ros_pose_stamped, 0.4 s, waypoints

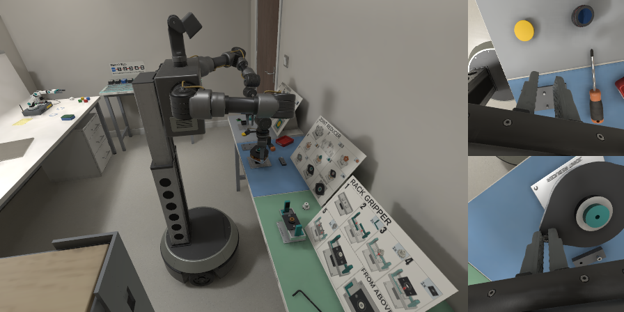R 423 -70 89, 0 0 -100, 27 96 0, 9. L 419 286 116, 0 0 -100, 93 -37 0, 22. Base. Camera 167 -1154 818, 8 83 -55, 99 -12 -4
right_pose: {position: {x: 0.4234, y: -0.0702, z: 0.0890}, orientation: {x: 0.138, y: 0.990, z: 0.001, w: 0.001}}
right_gripper: {position: 0.0088}
left_pose: {position: {x: 0.4192, y: 0.2858, z: 0.1164}, orientation: {x: 0.829, y: 0.560, z: 0.001, w: 0.001}}
left_gripper: {position: 0.0218}
base: {forward: 0.0000, left: 0.0000, turn_left: 0.000}

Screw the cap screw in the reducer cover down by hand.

right_pose: {position: {x: 0.4238, y: -0.0708, z: 0.0889}, orientation: {x: 0.570, y: 0.822, z: -0.002, w: 0.002}}
right_gripper: {position: 0.0075}
left_pose: {position: {x: 0.4199, y: 0.2859, z: 0.1162}, orientation: {x: 0.828, y: 0.560, z: 0.001, w: 0.001}}
